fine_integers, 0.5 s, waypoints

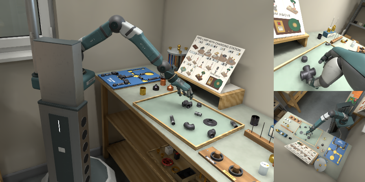R 171 -683 88, 37 -14 -92, -36 -93 0, 38, tips 15 11 125, 15 83 125, 6 44 74. Base. Camera -1246 -820 743, 87 27 -41, 31 -95 3
17105,-68296,8770,29573,-5515,6095,3759,1533,1071,12451,1493,8282,12541,596,4379,7436,0,0,0

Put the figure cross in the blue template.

19172,-69505,4879,29616,-5204,6168,3726,1542,1082,12453,1569,8253,12545,571,4319,7396,0,0,2
